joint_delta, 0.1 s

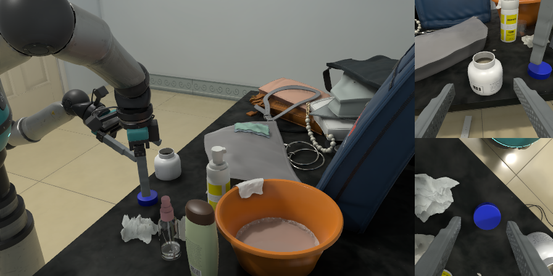R joints -53 138 36 122 -78 53 -110, 344 -169 55, 1 2 -100, 12 99 3, 62. L joints -6 19 -23 134 -147 53 -15, 372 -23 56, 63 -68 -38, -73 -68 0, 80. Torso joints 122. Camera 262 -933 522, 25 86 -44, 95 -30 -4

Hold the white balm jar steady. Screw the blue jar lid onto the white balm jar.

R477516506488502498470500 L500501500500502499499500
